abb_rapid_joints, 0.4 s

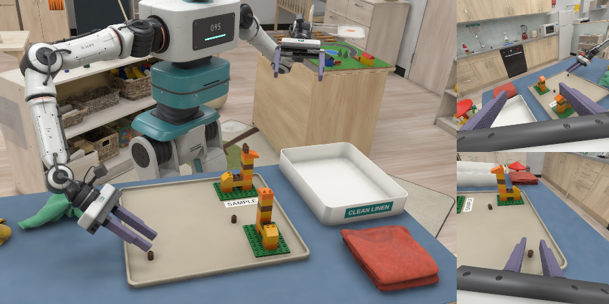R joints 70 92 -120 77 14 41 -125, 416 -538 67, 70 42 -57, 52 -86 0, 33. L joints 15 47 -2 140 -100 61 -9, 417 96 349, 49 -80 -34, -85 -52 -1, 128. Torso joints 383. Base. Camera 1082 -1072 783, -55 69 -48, 77 64 4
T_ROB_R: MoveAbsJ [70.2,91.8,-120.4,76.9,14.4,41.1,-125.5], vmax, fine, tool0;
T_ROB_R: g_MoveTo 32.8;
T_ROB_L: MoveAbsJ [15.0,46.6,-2.4,139.6,-99.7,61.4,-8.6], vmax, fine, tool0;
T_ROB_L: g_MoveTo 128.0;
Set_torso [383.5];
Set_base [0.0,0.0,0.0];

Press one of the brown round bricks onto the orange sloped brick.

T_ROB_R: MoveAbsJ [67.0,87.6,-122.9,73.2,23.2,42.7,-132.5], vmax, fine, tool0;
T_ROB_L: MoveAbsJ [15.0,46.7,-2.4,139.6,-99.7,61.3,-8.6], vmax, fine, tool0;
